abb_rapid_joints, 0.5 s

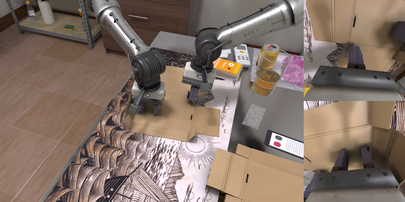R joints 81 9 -103 61 89 -74 -132, 622 -32 16, 0 0 -100, 9 -100 0, 36. L joints 95 27 -119 100 80 -54 -97, 540 93 40, 19 -11 -98, 9 -99 12, 0. Torso joints 235. Base. Camera 1160 153 605, -68 -22 -70, -31 95 0
T_ROB_R: MoveAbsJ [81.4,9.2,-102.5,61.3,89.2,-73.8,-131.9], vmax, fine, tool0;
T_ROB_R: g_MoveTo 36.0;
T_ROB_L: MoveAbsJ [95.1,26.5,-119.2,99.6,80.0,-53.9,-97.0], vmax, fine, tool0;
T_ROB_L: g_MoveTo 0.0;
Set_torso [234.9];
Set_base [0.0,0.0,0.0];

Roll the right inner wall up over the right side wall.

T_ROB_R: MoveAbsJ [80.8,9.1,-102.8,61.3,89.0,-73.4,-131.8], vmax, fine, tool0;
T_ROB_R: g_MoveTo 36.1;
T_ROB_L: MoveAbsJ [97.4,28.4,-119.8,93.7,85.0,-60.0,-107.7], vmax, fine, tool0;
Set_base [0.0,0.1,0.0];
